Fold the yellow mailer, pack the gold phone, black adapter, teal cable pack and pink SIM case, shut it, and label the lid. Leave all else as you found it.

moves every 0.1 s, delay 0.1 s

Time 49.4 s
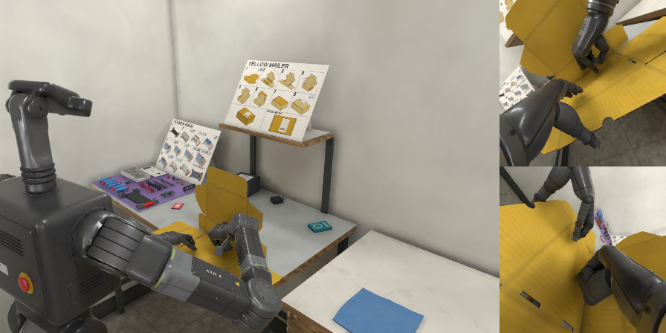C520 R474677521504592538420480556000t521544580i517547624m506544575r490540566l478538560e503645416 L441678511525593527436537432096t514517621i521400626m504395625r487395622l472397603e344666512

Ri499509502 L506477508498500502500i500499499m500505500r500504500
Ri499510502 L508478509498500502500i500500498m500505500r500504500l501503502
L510478511497500502500i500502498m500505500r500504500
L511479514497500503500i500493498m500507500r500506500l500505502
Ri498511502 L512483514r500510500l500507503
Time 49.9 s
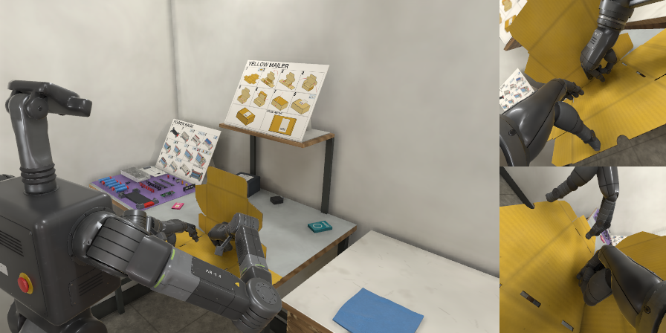C520 R474677521504592538420480556000t521544580i517547624m506544575r490540566l478538560e503645416 L444668514522595523435532431095t515515622i521406626m504403625r487402622l472401605e351663516

L512485514499500501500m500507500r500511500
Ri498512503 L513488515m500510500r500511500l500508502
L514491517t499492502i500504501m500501500r500497500l501500500
Ri498513503 L515496518t500478504i500512502m500502500r500496500l500499500e509491507
Ri498514503 L515501518t500493501i500504500m500504500r500505500l500507501
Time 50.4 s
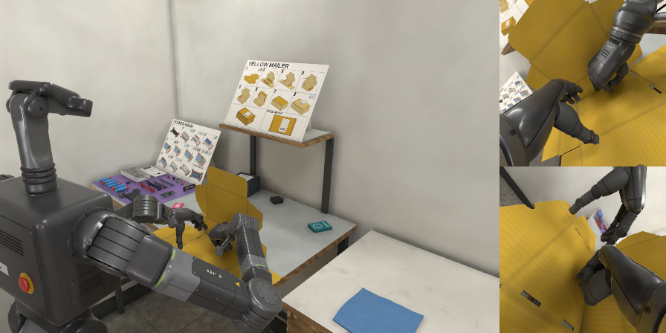C520 R474677521504592538420480556000t521544580i517547624m506544575r490540566l478538560e503645416 L451662521520595522434530431086t515507624i521399626m504412625r487412622l473409608e358658519

L515506517t500494499i500505499m500505500l500508501
Ri498515503 L513508515499500500500t500497498i500507499m500505500r500504500
L507504510499500501500t500493499i500510500r500502500l500501500
L500499503498500501500t500498500i500501500m500499500r500498500l500498500
L496495498498500502500t500486499i500506500m500502499
